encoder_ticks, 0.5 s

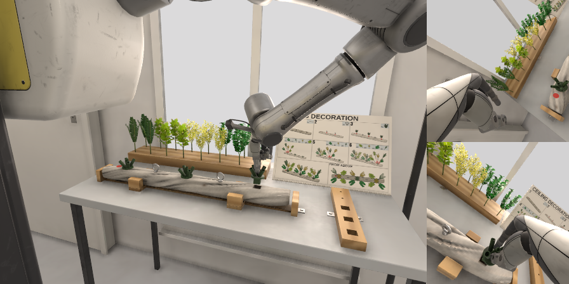R joints 60 68 -109 120 5 -56 115, 542 -289 89, 0 0 -100, 100 -10 0, 0, tips 17 38 134, 18 62 136, 7 47 72, -11 46 63. L joints 44 84 -57 123 49 -52 34, 614 390 289, 10 24 -97, -90 44 1, 11, tips 15 -31 134, 17 -70 135, 7 -47 80, -11 -44 71. Torso joints 890. Base. Camera -234 -334 397, 93 24 -27, 24 -97 0
2727,2822,805,3408,2109,1415,3355,0,17,38,134,18,62,136,7,47,72,-11,46,63,2552,3004,1403,3446,2601,1458,2430,11,15,-31,134,17,-70,135,7,-47,80,-11,-44,71,890,0,0,2048

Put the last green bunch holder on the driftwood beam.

2725,2824,805,3407,2108,1417,3354,0,17,43,133,18,56,134,7,47,72,-11,45,63,2552,3004,1403,3446,2601,1459,2430,11,15,-31,134,16,-71,135,7,-47,80,-11,-44,71,890,0,0,2048
